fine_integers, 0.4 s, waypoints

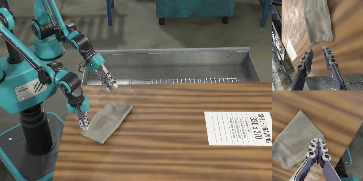R 675 -7 196, 2 12 -99, -57 -81 -10, 0. L 564 221 231, 70 14 -70, -65 -28 -71, 30. Camera 1751 -562 1356, -61 48 -63, 64 77 -3
67455,-710,19648,-28840,9133,313,0,56390,22140,23111,-20150,14262,-7205,2963

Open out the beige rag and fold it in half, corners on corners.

67656,191,17248,-30529,8931,263,0,56333,22136,23099,-20184,14336,-7078,2910
